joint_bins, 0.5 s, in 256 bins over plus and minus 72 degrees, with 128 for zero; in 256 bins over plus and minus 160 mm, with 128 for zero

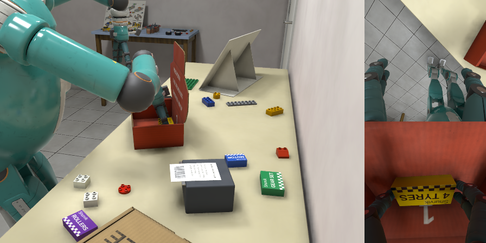R joints 66 32 -66 104 45 -92 -4, 452 -45 26, 30 -3 -95, 11 99 0, 104, tips 0 -62 145, 12 60 147, -12 60 147. L joints 85 85 -72 131 -85 81 -15, 351 258 176, 0 -1 -100, 17 -99 1, 126, tips 0 75 145, 12 -74 147, -12 -74 147. Torso joints 473. Base. Camera 199 -1069 498, 27 88 -40, 96 -29 1

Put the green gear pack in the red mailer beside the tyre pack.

138 131 139 137 142 113 130 212 128 128 128 128 128 128 128 128 128 128 128 128 128 128 128 128 255 128 128 128 128 128 128 128 128 128 128 128 128 128
